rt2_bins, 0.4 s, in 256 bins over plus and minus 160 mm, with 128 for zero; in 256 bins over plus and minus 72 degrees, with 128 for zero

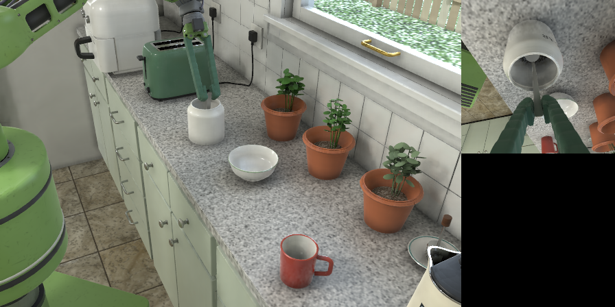R 658 -317 176, -47 -38 -80, 63 -78 0, 13. Camera -518 -779 768, 80 26 -54, 32 -95 1

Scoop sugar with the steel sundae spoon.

0 128 128 120 135 119 128 254
